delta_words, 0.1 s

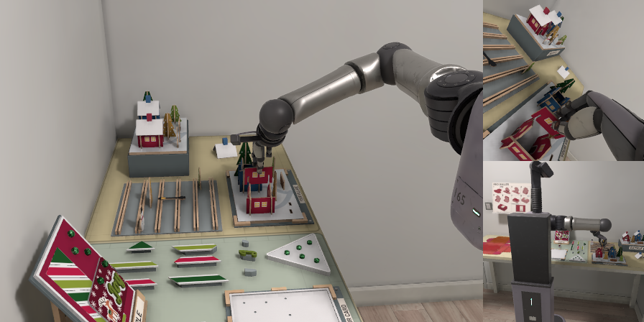R 49 505 1025, -2 100 5, -11 -5 99, 0, tips 13 33 104, 21 43 106, 6 44 105, -9 36 47. Base. Camera 614, 1 43 90, 100 -1 0

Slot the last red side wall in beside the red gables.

R right 1 down 2 near 1 tipaway 2 cw 2 open 1t501513495i498493497m499493496r500500500 B500500500
